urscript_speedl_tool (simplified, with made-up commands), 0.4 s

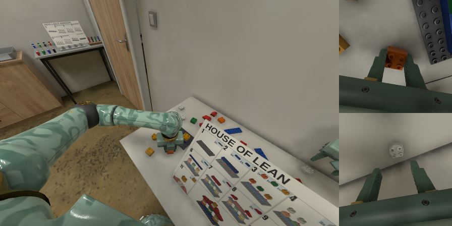R 601 452 162, 22 97 12, -50 0 87, 52. L 3 524 265, 1 100 1, 100 -1 9, 31. Base. Camera 1302, 0 71 70, 100 0 0

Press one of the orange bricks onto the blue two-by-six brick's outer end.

right: speedl(in_tool([0.000, 0.000, 0.000, 0.00, 0.00, 0.00]), a=5)
right: rq_move(135)
left: speedl(in_tool([0.001, 0.000, -0.010, -0.01, 0.00, 0.00]), a=5)
left: rq_move(255)
set_base([0.000, 0.000, 0.000])
